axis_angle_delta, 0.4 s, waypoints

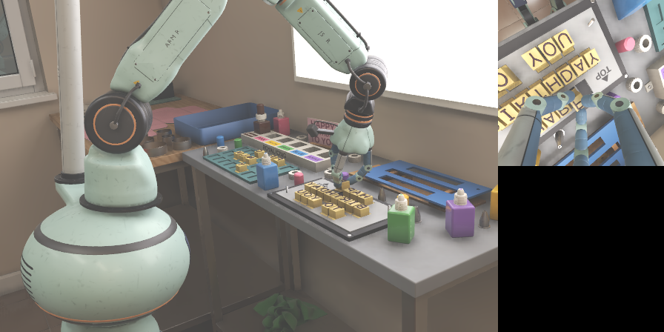R 416 -135 49, -4 34 -94, 89 45 13, 17, tips 0 -19 146, 8 5 142, -17 11 146. Base. Camera -303 -1029 471, 45 84 -31, 86 -50 -9

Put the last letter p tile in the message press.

position: -0.1 0.0 -0.1; rotation: -0.85 0.53 -0.06 0.6; gripper: 0.2; thumb: 0.0 0.8 -0.3; index: 0.0 0.0 0.0; middle: 0.8 -1.0 -0.5
base: 0.0 0.0 0.0
